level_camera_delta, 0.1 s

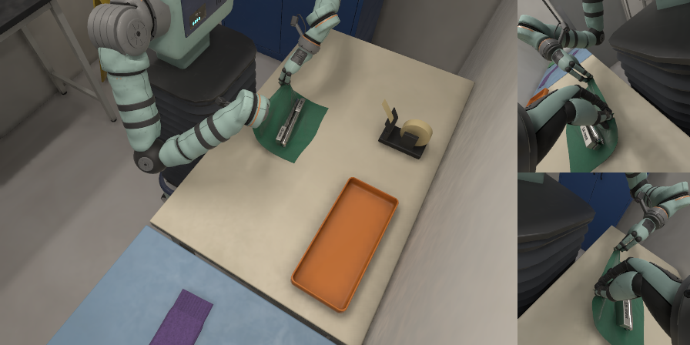R -18 814 682, -21 97 15, 58 0 82, 0, tips 13 40 104, 18 46 105, 2 42 106. L 75 812 825, -19 97 12, 52 0 85, 0, tips 15 -44 103, 18 -51 106, 4 -33 103. Base. Camera 883, -1 85 52, 100 1 0

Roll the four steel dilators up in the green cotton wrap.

R516491490506500508500t506538472i498475485m503483490 L516489490505500508500t504464473i497529484m501509493
